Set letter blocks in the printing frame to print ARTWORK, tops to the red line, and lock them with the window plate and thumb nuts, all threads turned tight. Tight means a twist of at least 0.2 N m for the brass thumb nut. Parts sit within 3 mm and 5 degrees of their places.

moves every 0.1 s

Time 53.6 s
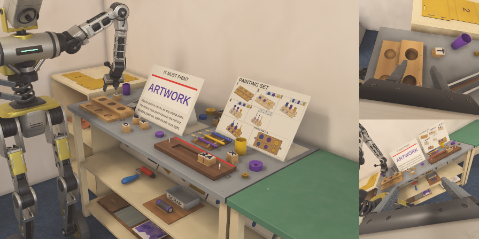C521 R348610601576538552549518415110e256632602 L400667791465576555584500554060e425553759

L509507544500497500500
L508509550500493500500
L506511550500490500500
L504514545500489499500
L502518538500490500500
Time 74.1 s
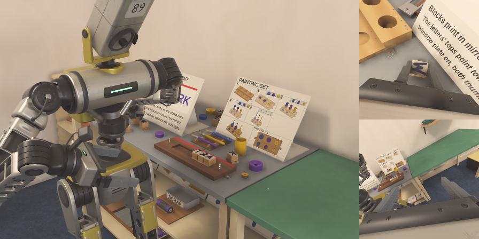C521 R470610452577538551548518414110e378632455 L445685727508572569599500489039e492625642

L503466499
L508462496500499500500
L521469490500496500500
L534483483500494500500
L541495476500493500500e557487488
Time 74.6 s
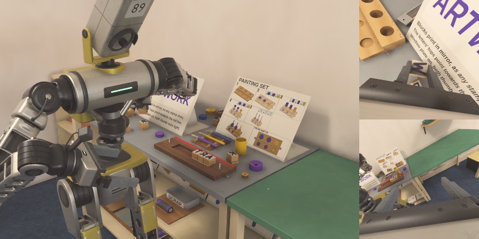C521 R470610452577538551548518414110e378632455 L454672722504571570600500494039e509618643

L542500471500492500500e557483484
L541502466500491500500e554476482
L538503462499491500500
L534503459499491500500
L530503457499491500500
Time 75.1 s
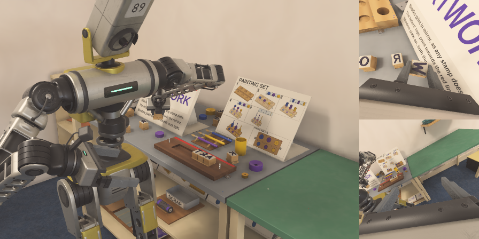C521 R470610452577538551548518414110e378632455 L474672704494571570600500510039e536604634

L526503455500491500500
L523504453500492500500
L523503455499491500500
L526501459499490500500
L532498463500490500500
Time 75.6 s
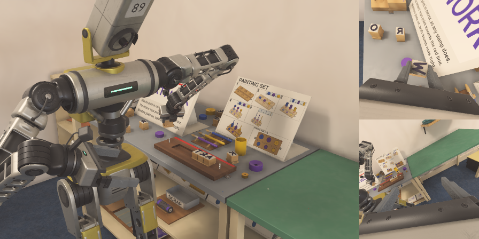C521 R470610452577538551548518414110e378632455 L489673679481571567596500528039e547584626

L536497466500490500500
L536496464499489500500
L533496461499489500500
L529495457500489500500
L524495453500489500500
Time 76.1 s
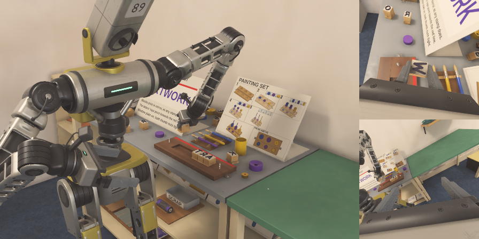C521 R470610452577538551548518414110e378632455 L507670657468572562589500546039e550565617

L519495449500489500500
L514495448500489500500
L508498448500489500500
L504503452500490500500
L501517465500493500500
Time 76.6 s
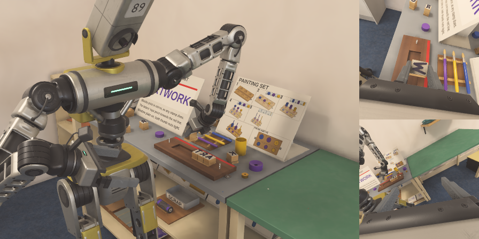C521 R470610452577538551548518414110e378632455 L513670631457572555579500562039e551560613

L499530479500495500500
L499532490
L500526497
L500514500
hold
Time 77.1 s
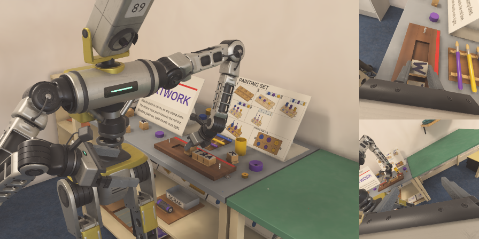C521 R470610452577538551548518414110e378632455 L512682627455572554577500564039e551576620

hold
L500500500
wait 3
L501500499499500501500
L503500498497500503500
L504500497496500504500
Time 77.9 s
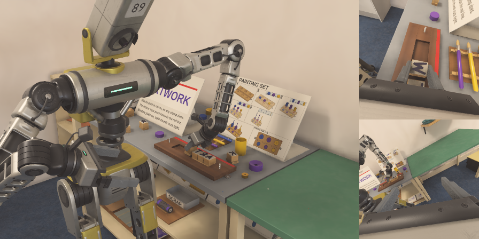C521 R470610452577538551548518414110e378632455 L513682626454572552577504564039e551575619

L505500497496500504500
L505501496497500503500
L504502497498500502500
L501503499
L500502501
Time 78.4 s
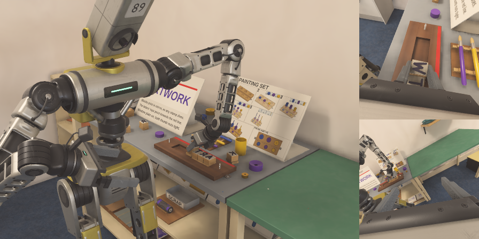C521 R470610452577538551548518414110e378632455 L515683625451572549576509564039e551575620

L501501502
L501502501502500498500
L500503500504500496500
L499505499504500495500
L499506499503500496500
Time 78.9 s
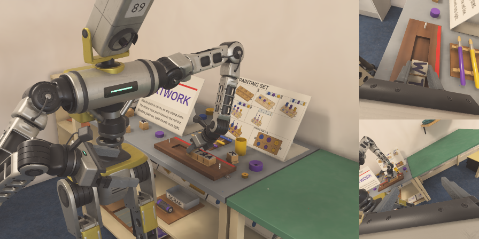C521 R470610452577538551548518414110e378632455 L515685625454572552577502564039e551577620

L500504499
L500502499500500499500
L500501499
hold
hold
L500500499500500500513
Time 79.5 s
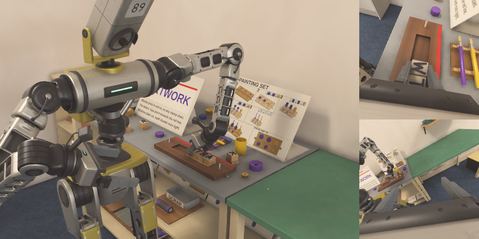C521 R470610452577538551548518414110e378632455 L515686625455572553577501564039e551579621

hold
hold
hold
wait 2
L500491501
L500480502
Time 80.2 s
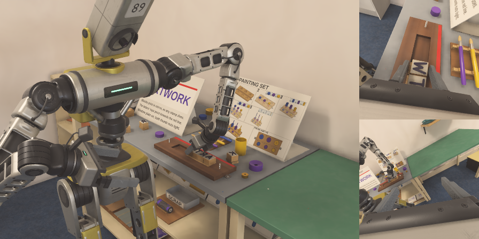C521 R470610452577538551548518414110e378632455 L515684625455572553577501564052e551578620

L501466502
L501458505500501500508
L502462516500503500500
L503473529500504500500
L502484542500506500500
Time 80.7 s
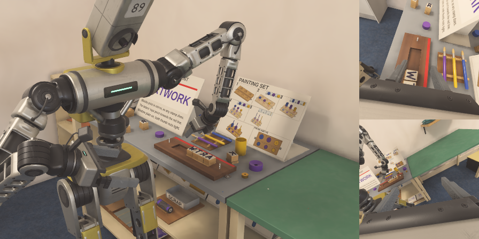C521 R470610452577538551548518414110e378632455 L516666632458573554579500561060e550556611

L500491550500508500500
L496494554500509500500
L492494554500509500500
L486494552500509500500
L481495549500507500500
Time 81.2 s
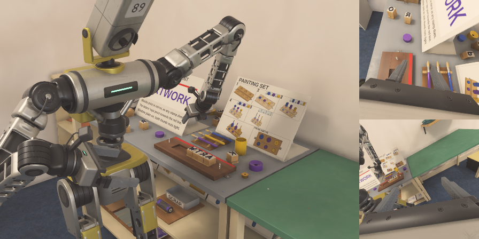C521 R470610452577538551548518414110e378632455 L512663660467573560588501548060e549554611

L474498544500500499500
L469501539500492499500
L465504534499484500500
L462505531500479500500
L460506528500476499500
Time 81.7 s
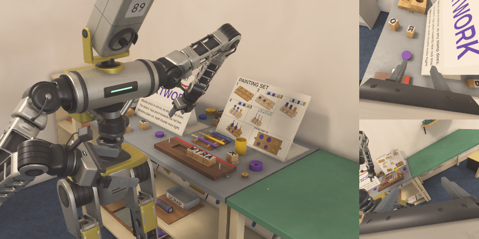C521 R470610452577538551548518414110e378632455 L495664680457574552577501563060e547564621

L458507525500475499500
L456507523500475499500
L454507521500476499500
L453507518499476499500
L452507515499476500500e476551521
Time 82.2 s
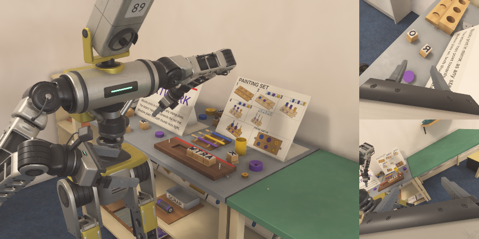C521 R470610452577538551548518414110e378632455 L471667692440575527541500591060e544590629

L451507512500475500500e467548522
L448506511501475499500e457543524
L449508508500476498500
L449507507500476499500
L454512504500479499500
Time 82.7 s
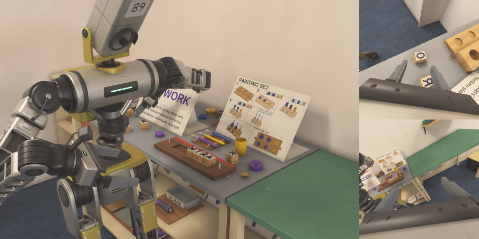C521 R470610452577538551548518414110e378632455 L447671698435576501501500600060e520612642

L462517501501483499500
L476519500501489500500
L489517500500495500500
L497511500
hold
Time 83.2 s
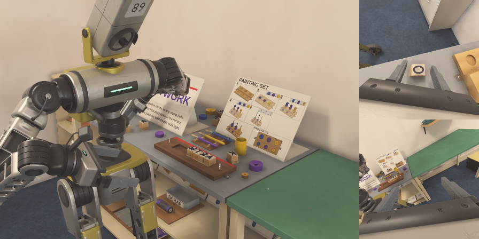C521 R470610452577538551548518414110e378632455 L433679698437576486478500598060e501617645

hold
hold
hold
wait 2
L500501501
L500503502500501500500
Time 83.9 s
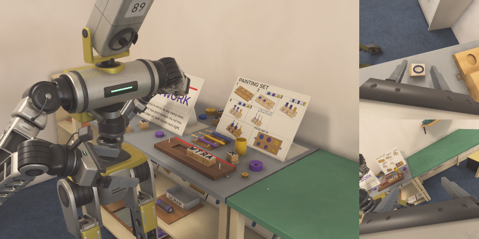C521 R470610452577538551548518414110e378632455 L433680698437576487479500598060e501617645

L499505502500502500500
L500506502
L500506501
L499505500
L499506500
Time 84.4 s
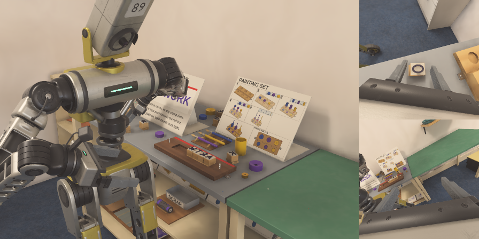C521 R470610452577538551548518414110e378632455 L432683699437576488481500598060e499618645

L500506500
L500506500
L501506500
L500506500
L500505500
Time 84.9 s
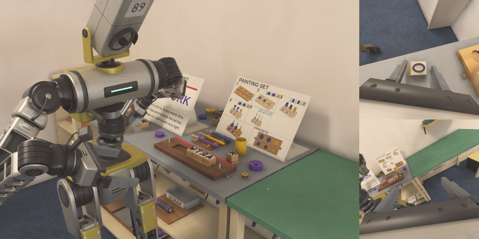C521 R470610452577538551548518414110e378632455 L433686699437576488481500598060e497620645

L499505500
L500506500
L500506500
hold
L500501500
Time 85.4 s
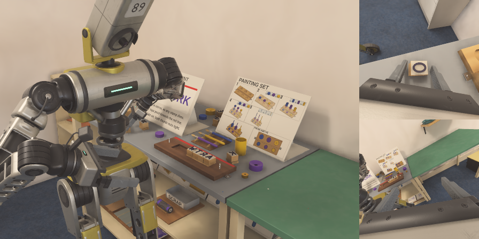C521 R470610452577538551548518414110e378632455 L432688699437576488481500598060e495620644

hold
L500500500500500499460
L500500500500500500460
L500500500500500500460
L500500500500500500490
L500500500500500500490
L500500500500500500490
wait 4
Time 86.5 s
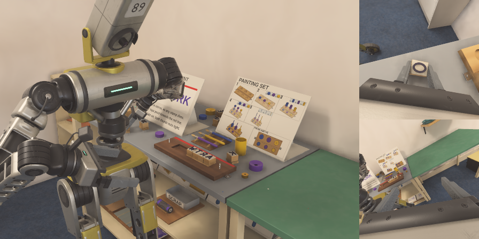C521 R470610452577538551548518414110e378632455 L432688699437577488481500598039e495620644

L500490500
L501479500
L503467500500501500500
L508462498500503500500e532487500
L520468493500507500500
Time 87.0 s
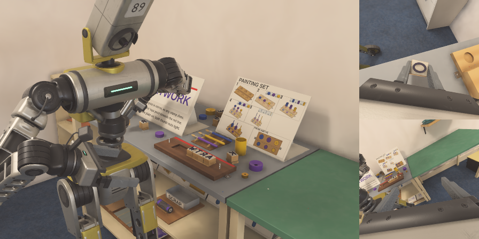C521 R470610452577538551548518414110e378632455 L434676699437577490483499599039e506616645

L533480487499510500500
L541489482499514501500
L544494479500516501500
L544497475500516500500
L541497473499516500500
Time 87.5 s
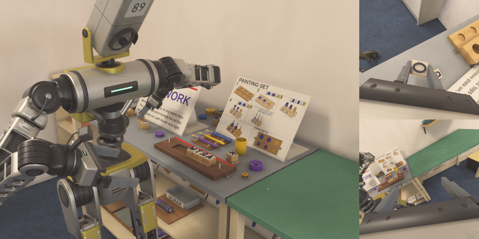C521 R470610452577538551548518414110e378632455 L455670689436577506509499600039e535602635

L538498471499516501500
L536498470500516500500
L534498469500517500500
L531498469499517500500
L529498468499517500500
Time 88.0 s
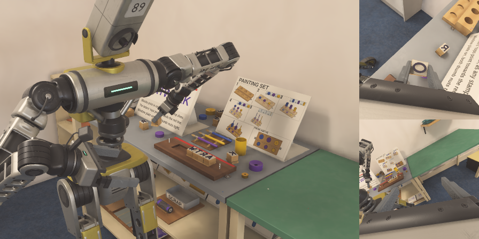C521 R470610452577538551548518414110e378632455 L474669673441577525539500592039e548578625

L528498467500516500500
L529498467500515500500
L532498468500513500500
L535498468500511500500
L536498467500510500500
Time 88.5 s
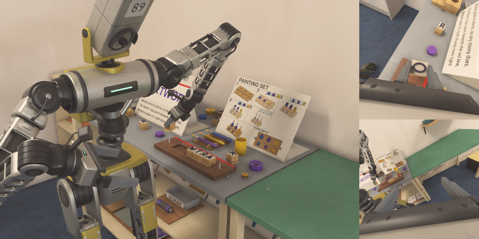C521 R470610452577538551548518414110e378632455 L491667655450577540562500578039e547561619

L534499465500510500500
L530500464500510500500
L524503466500509500500
L518508469500508500500
L511521477500506500500
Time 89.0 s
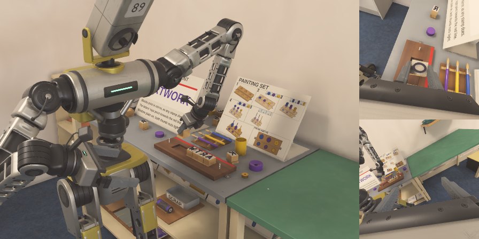C521 R470610452577538551548518414110e378632455 L505668639457576548574500567039e548557615

L506531487
L502532495499501500500
L500525498
L500514500
hold
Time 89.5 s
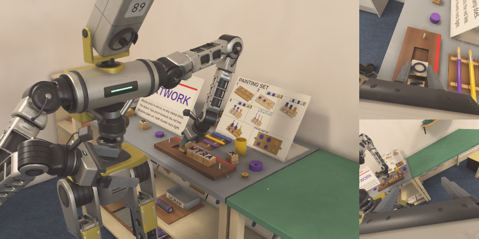C521 R470610452577538551548518414110e378632455 L507682633458577549577501564039e550572621

L500500500
hold
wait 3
L501500499500500501500
L503501498498500503500
L504502497497500504500
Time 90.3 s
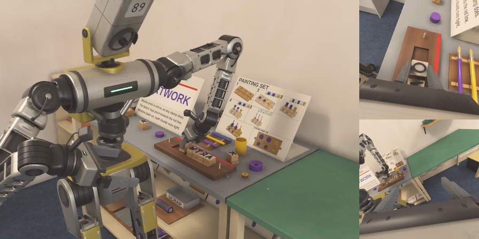C521 R470610452577538551548518414110e378632455 L508682633457576548577503564039e550572621

L504502497496500504500
L503502498497500503500
L502503499
L501503500
L501501501
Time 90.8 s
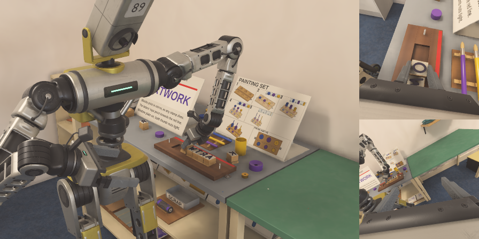C521 R470610452577538551548518414110e378632455 L509683632454576545576508564039e550572621

L500501501502500498500
L499503500504500496500
L499504500504500495500
L500505499503500496500
L500505498
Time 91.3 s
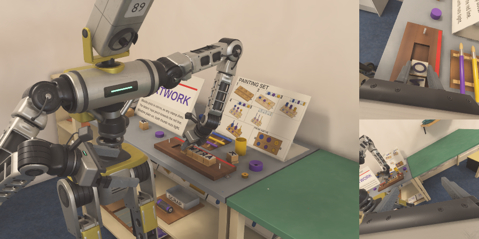C521 R470610452577538551548518414110e378632455 L509685632458577549577500564039e550575622

L501503497
L501501498
hold
hold
L500500500500500500513
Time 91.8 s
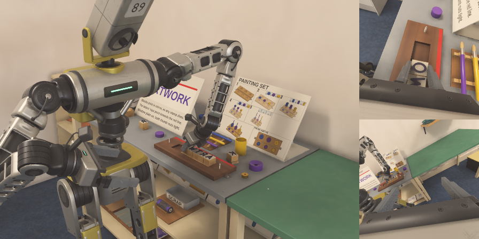C521 R470610452577538551548518414110e378632455 L509686631459577549577500564039e550576622

hold
hold
hold
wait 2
L500490500
L500479500
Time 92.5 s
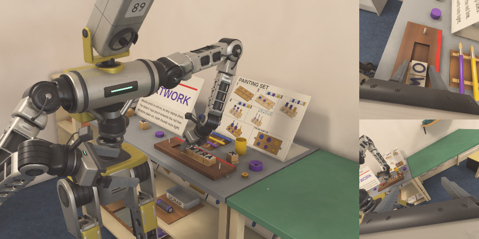C521 R470610452577538551548518414110e378632455 L509683631459577549577500564052e550574622

L501469503500502500500
L502466508500505500508
L505478520500511500500
L507496530500517500500
L508507530500517500500
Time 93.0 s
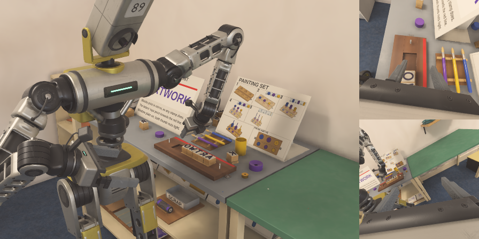C521 R470610452577538551548518414110e378632455 L512673641469577556588500548060e549562617

L506509522499514500500
L503505511
L501502504500503499500
hold
L500500499500500500500
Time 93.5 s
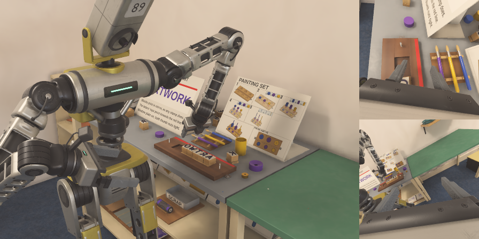C521 R470610452577538551548518414110e378632455 L513675645475577558592499539060e549564618

hold
L500500500
hold
hold
hold
L500500501
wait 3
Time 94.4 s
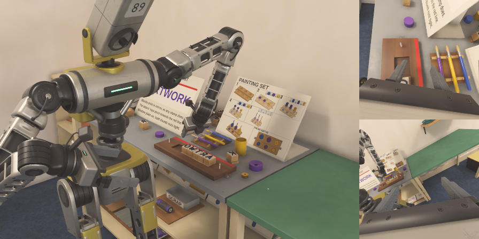C521 R470610452577538551548518414110e378632455 L513675645475577558592500540060e549564618

B497500500
B489500500
L499500500 B477500500
B465500500
B454500500
